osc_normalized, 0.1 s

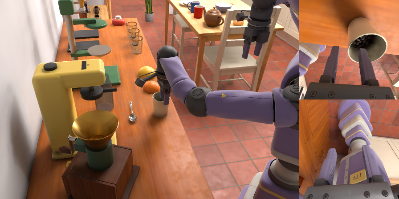R 242 -102 259, 0 0 -100, -50 -87 0, 41. L 463 88 94, 4 -4 -100, 77 -64 6, 31. Camera 55 779 665, 46 -67 -59, -82 -57 0

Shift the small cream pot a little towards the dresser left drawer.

[0.000, 0.000, 0.000, 0.000, 0.000, 0.000, -0.21, 0.001, -0.001, -0.040, 0.000, 0.000, 0.000, 0.09]
